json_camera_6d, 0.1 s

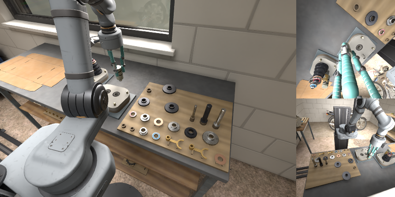R -155 -144 753, 5 71 70, 78 41 -47, 36. Base. Camera 557, -4 -71 -70
{"arm": {"position": [-0.155, -0.144, 0.753], "rotation": [0.623, -0.570, 0.535, 0.781, 0.411, -0.471], "gripper": 0.036}, "base": [0.000, 0.000, 0.000]}

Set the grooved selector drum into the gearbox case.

{"arm": {"position": [-0.195, -0.128, 0.718], "rotation": [0.726, -0.499, 0.472, 0.686, 0.482, -0.545], "gripper": 0.028}, "base": [0.000, 0.000, 0.000]}
